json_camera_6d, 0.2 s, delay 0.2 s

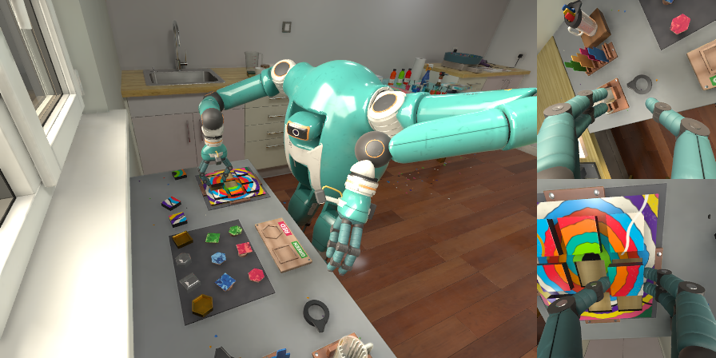R -196 0 1008, -6 83 55, -92 17 -36, 42, tips 0 -30 145, 12 29 146, -12 29 147. L 137 164 560, -30 94 14, 4 -13 99, 52, tips 0 35 145, 12 -34 146, -12 -34 146. Base. Camera 598, 6 -84 -54
{"right": {"position": [-0.196, 0.000, 1.008], "rotation": [0.392, 0.523, -0.756, -0.918, 0.170, -0.358], "gripper": 0.042, "thumb": [0.000, -0.030, 0.145], "index": [0.012, 0.029, 0.146], "middle": [-0.012, 0.029, 0.147]}, "left": {"position": [0.137, 0.164, 0.560], "rotation": [-0.954, -0.299, -0.003, 0.039, -0.134, 0.990], "gripper": 0.052, "thumb": [0.000, 0.035, 0.145], "index": [0.012, -0.034, 0.146], "middle": [-0.012, -0.034, 0.146]}, "base": [0.000, 0.000, 0.000]}

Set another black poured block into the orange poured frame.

{"right": {"position": [-0.198, 0.007, 1.009], "rotation": [0.393, 0.523, -0.756, -0.918, 0.170, -0.359], "gripper": 0.027, "thumb": [0.000, -0.019, 0.143], "index": [0.012, 0.021, 0.145], "middle": [-0.012, 0.022, 0.145]}, "left": {"position": [0.137, 0.164, 0.560], "rotation": [-0.954, -0.298, -0.003, 0.039, -0.134, 0.990], "gripper": 0.052, "thumb": [0.000, 0.036, 0.145], "index": [0.012, -0.033, 0.146], "middle": [-0.012, -0.034, 0.146]}, "base": [0.000, 0.000, 0.000]}
